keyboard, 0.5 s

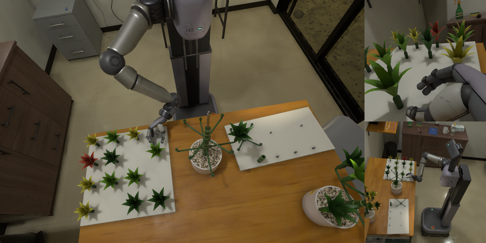R -178 760 307, 9 50 -86, -99 0 -11, 29, tips 13 19 105, 20 60 106, 6 60 105, -8 34 55. Base. Camera 807, -8 88 47, 100 9 0

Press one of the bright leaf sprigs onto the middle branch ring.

> d3 f16 s39
